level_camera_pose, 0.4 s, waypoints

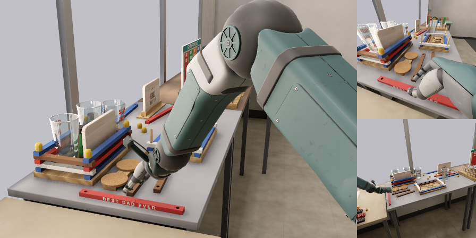R -120 455 806, -64 76 13, 29 8 95, 14, tips 15 26 124, 15 67 126, 7 43 74. Base. Camera 1312, 0 32 95, 100 -1 0
R470614452436576513529508595014t500500500i500500500m500500500 B500500500

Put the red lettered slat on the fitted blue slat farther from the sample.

R470622452436575514529508595013i500500499
